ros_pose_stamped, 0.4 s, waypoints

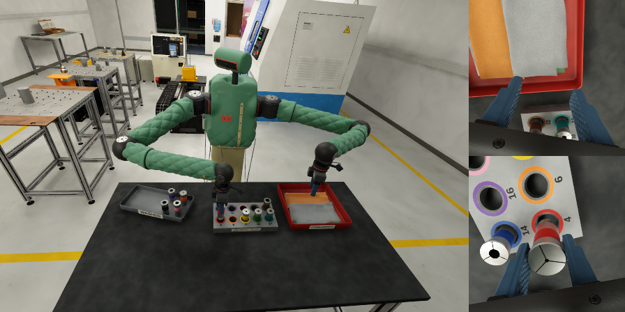R 732 -62 966, -1 0 -100, 100 0 -1, 36. L 687 368 1057, 1 0 -100, 97 -26 1, 56. Base. Camera 1454 -87 1747, -83 8 -56, 4 100 7
right_pose: {position: {x: 0.7321, y: -0.0616, z: 0.9657}, orientation: {x: -0.706, y: -0.708, z: 0.003, w: 0.001}}
right_gripper: {position: 0.0365}
left_pose: {position: {x: 0.6867, y: 0.3676, z: 1.0570}, orientation: {x: 0.794, y: 0.608, z: 0.002, w: 0.002}}
left_gripper: {position: 0.0560}
base: {forward: 0.0000, left: 0.0000, turn_left: 0.000}

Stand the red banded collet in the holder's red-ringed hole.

right_pose: {position: {x: 0.7326, y: -0.0611, z: 0.9582}, orientation: {x: -0.706, y: -0.708, z: 0.003, w: 0.001}}
right_gripper: {position: 0.0264}
left_pose: {position: {x: 0.6869, y: 0.3678, z: 1.0568}, orientation: {x: 0.794, y: 0.608, z: 0.002, w: 0.001}}
